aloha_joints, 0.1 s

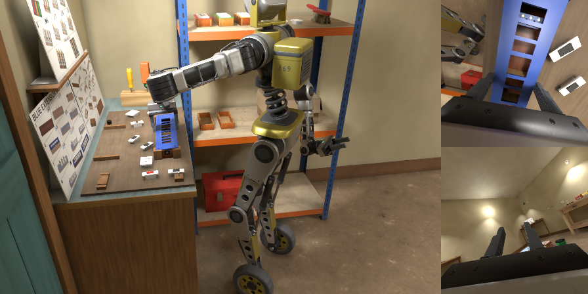R joints -21 21 -79 39 96 -102 28, -292 -202 780, -84 22 49, 12 97 -22, 40. L joints 72 63 -90 114 -100 79 -1, 373 256 903, -5 -4 -100, 80 60 -7, 84. Torso joints 465. Base. Camera -440 1300 1504, 41 -78 -47, -88 -47 -1
[1.265, 1.095, -1.578, 1.991, -1.749, 1.371, -0.022, 0.77, -0.363, 0.372, -1.375, 0.679, 1.682, -1.778, 0.492, 0.36, 0.465, 0.000, 0.000, 0.000]

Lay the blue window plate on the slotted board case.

[1.264, 1.091, -1.584, 2.002, -1.788, 1.372, 0.001, 0.68, -0.363, 0.373, -1.375, 0.682, 1.682, -1.778, 0.495, 0.37, 0.465, 0.000, 0.000, 0.001]
